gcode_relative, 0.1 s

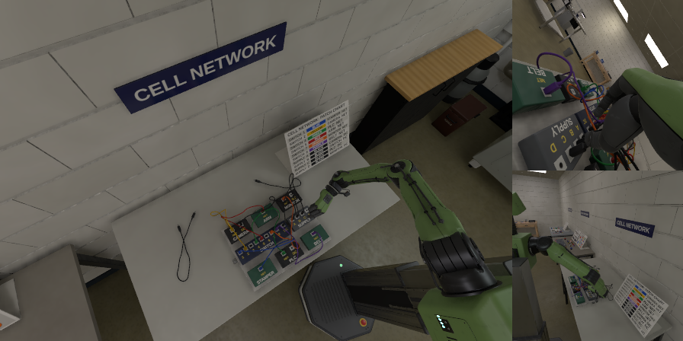R 225 -467 959, 60 4 -80, 55 71 44, 14, tips 15 26 124, 16 68 125, 6 44 75, -10 40 66. Base. Camera 586 -241 2116, -13 -40 -91, -97 26 2

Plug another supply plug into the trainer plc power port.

G91 G1 X-0.4 Y1.1 Z5.5 A4.0 B0.6 C-0.4 S14.3
